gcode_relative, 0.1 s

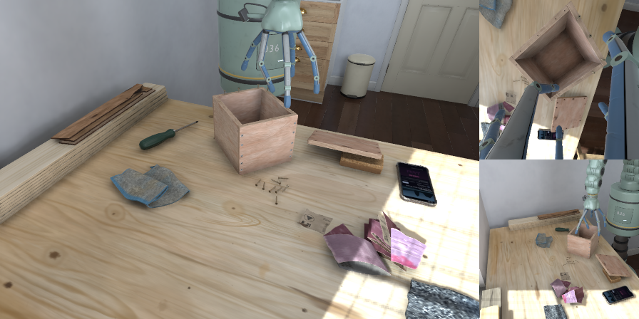R 414 -142 959, 0 0 -100, 0 100 0, 127, tips 0 -9 197, 121 -39 178, 59 81 192, -59 81 192, -121 -39 178. Camera 1032 -508 1261, -73 31 -60, 39 92 1

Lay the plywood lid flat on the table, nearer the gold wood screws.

G91 G1 X7.8 Y8.0 Z2.1 A0.1 B-0.7 C-3.8 S127.0
M100 (thumb) 0.0 5.1 -2.2
